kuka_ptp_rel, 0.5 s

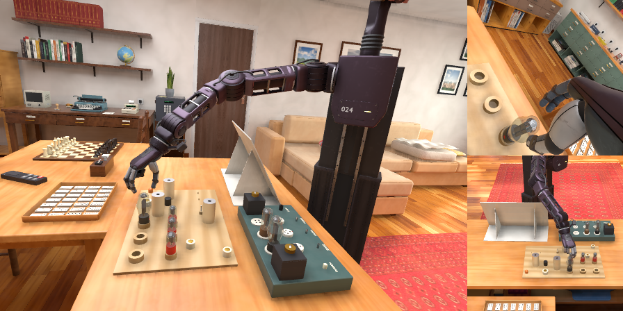R joints 78 56 -116 50 86 -25 34, 584 -511 940, 0 1 -100, 90 -44 0, 43, tips 12 11 104, 20 67 106, 6 67 105, -8 34 55, -18 33 50. Torso joints 789. Base. Camera 1074 27 1259, -85 -44 -28, -48 88 8

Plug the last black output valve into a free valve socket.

PTP_REL {A1 -6.14, A2 -3.43, A3 4.07, A4 -7.47, A5 6.80, A6 1.93, A7 -8.05}
GRIP(33.4)
SET_thumb({thumb_x 0.0, thumb_y 5.5, thumb_z 0.9})
SET_index({index_x -0.5, index_y -5.4, index_z 0.4})
SET_middle({middle_x 0.0, middle_y -4.8, middle_z 0.0})
